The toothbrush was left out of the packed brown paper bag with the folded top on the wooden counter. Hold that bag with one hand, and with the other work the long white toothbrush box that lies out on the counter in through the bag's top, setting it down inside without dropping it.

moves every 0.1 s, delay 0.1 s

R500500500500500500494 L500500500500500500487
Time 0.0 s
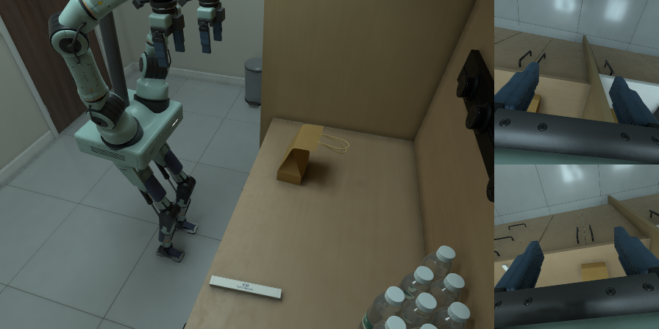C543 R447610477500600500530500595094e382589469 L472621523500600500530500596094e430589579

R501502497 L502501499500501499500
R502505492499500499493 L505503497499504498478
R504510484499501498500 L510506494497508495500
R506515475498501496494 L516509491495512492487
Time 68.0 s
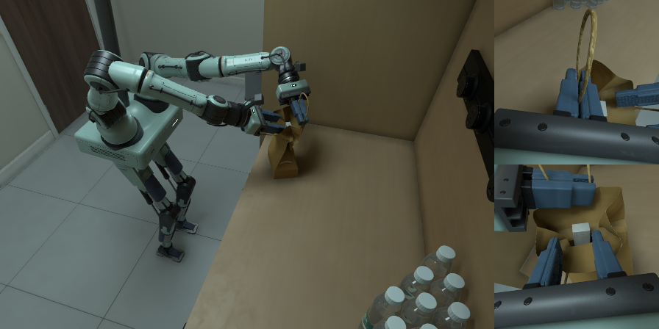C543 R527656460584544531524521405041e408606449 L544652455526548416404507474006e459641525

R485464486
R483463481
R481465477
R480467474
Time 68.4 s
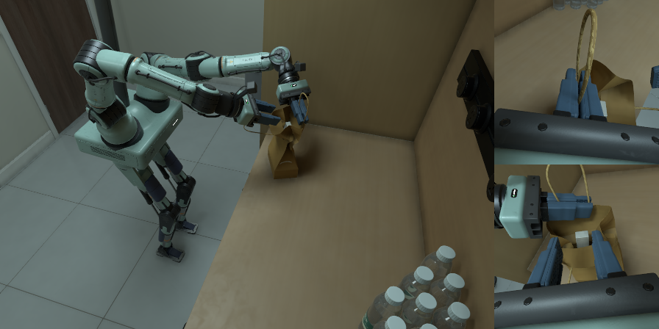C543 R522644455584544531524521405041e402601453 L545652455526548416404507474006e459641525

R480472470
R480476469
R484484474
R488488482
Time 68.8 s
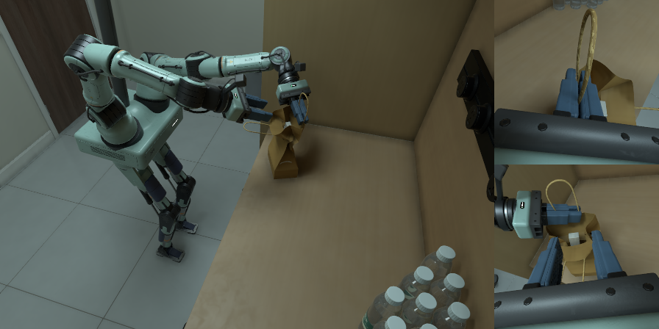C543 R514634445584545531524521405041e397598454 L544652455526548416404507474006e459641525

R494494490
hold
R500500499
hold
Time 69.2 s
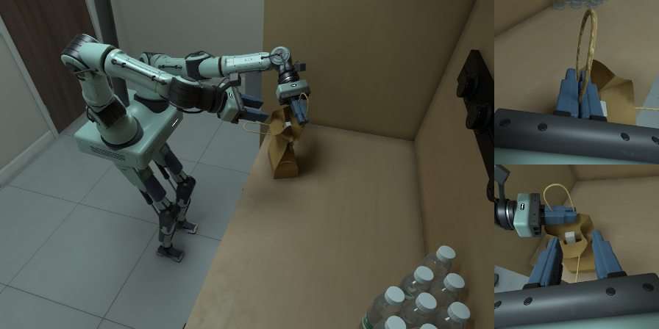C543 R512632441584545531524521405041e395597454 L544652455526548416404507474006e459641525

hold
hold
R496505496498500499494 L500500500500500500540
R491512490495501498488 L500500500500500500540
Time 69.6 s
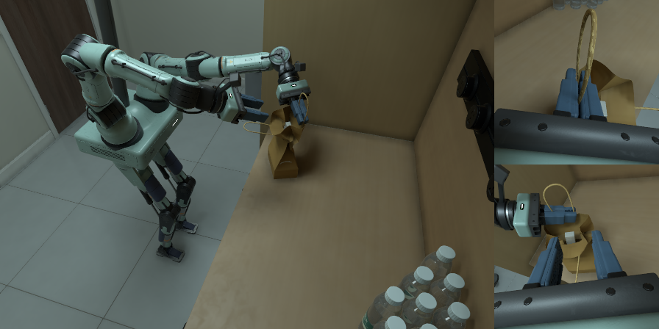C543 R512632441584544531524521405041e395598454 L544652455526548416404507474006e459641525

R483523481491502495500 L500500500500500500540
R477532475487503493494 L500500500500500500512
R473542477487503492500 L501498502
R473548484489502493494 L502495505501500499500
